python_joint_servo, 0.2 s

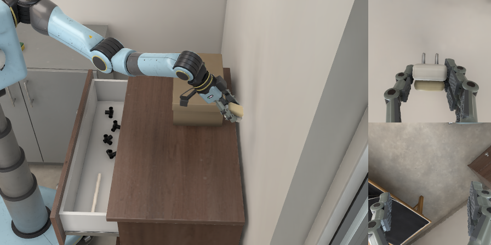R joints -49 146 117 112 -23 39, 380 -367 1029, 0 0 -100, 0 100 0, 104. L joints 73 14 41 -16 -79 30, 751 489 1233, 46 45 -77, -70 72 0, 44. Torso joints 580. Camera 1317 -320 2174, -48 51 -71, 70 72 3
right.servo_j([-0.854, 2.557, 2.036, 1.958, -0.398, 0.689])
right.gripper.move(0.104)
left.servo_j([1.273, 0.243, 0.707, -0.282, -1.381, 0.530])
left.gripper.move(0.044)
torso.move(0.580)

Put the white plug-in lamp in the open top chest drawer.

right.servo_j([-0.853, 2.558, 2.037, 1.958, -0.398, 0.690])
left.servo_j([1.275, 0.243, 0.707, -0.283, -1.381, 0.529])
left.gripper.move(0.035)
